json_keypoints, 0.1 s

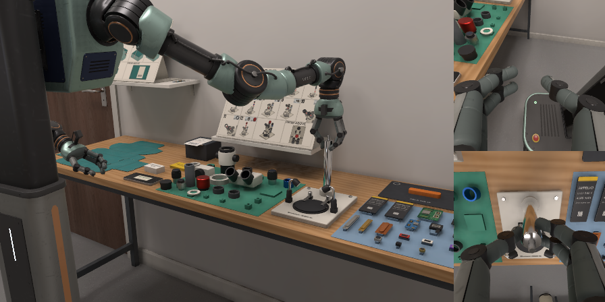R 531 -594 181, 0 -1 -100, -9 -100 1, 13, tips 0 -15 144, 12 15 146, -12 15 146. L 217 92 101, 0 -88 -47, -100 0 0, 30, tips 0 24 145, 12 -23 146, -12 -23 146. Base. Camera -748 -953 532, 84 47 -27, 48 -87 -3
{"right": {"points": [530.2, -593.2, 300.5, 532.2, -577.3, 180.4, 529.1, -610.6, 180.6], "thumb": [0.0, -15.3, 144.4], "index": [11.5, 15.2, 145.7], "middle": [-11.5, 15.2, 145.8]}, "left": {"points": [216.5, 197.5, 157.8, 192.0, 91.5, 101.4, 241.7, 91.6, 101.5], "thumb": [0.0, 23.9, 145.2], "index": [11.5, -22.9, 146.5], "middle": [-11.5, -22.9, 146.5]}, "base": [0.0, 0.0, 0.000]}

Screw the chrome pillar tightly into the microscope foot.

{"right": {"points": [530.0, -594.9, 302.1, 536.3, -586.9, 182.1, 525.5, -603.7, 182.1], "thumb": [0.0, 17.5, 123.8], "index": [11.5, -11.4, 132.7], "middle": [-11.5, -11.2, 132.9]}, "left": {"points": [216.4, 197.4, 157.7, 192.0, 91.4, 101.4, 241.5, 91.5, 101.5], "thumb": [0.0, 23.7, 145.1], "index": [11.5, -22.6, 146.5], "middle": [-11.5, -22.6, 146.5]}, "base": [0.0, 0.2, 0.000]}
